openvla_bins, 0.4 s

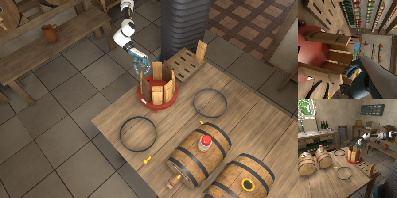R -42 -154 1194, 2 99 12, 100 -2 -4, 26, tips 15 26 125, 24 67 126, 6 67 125, -10 40 66, -22 40 59. Base. Camera 1909, -5 -52 -85

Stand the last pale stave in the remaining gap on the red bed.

178 99 109 135 110 105 69 128 128 128 128 128 128 128 128 128 128 128 128 129 127 128 128 128 128
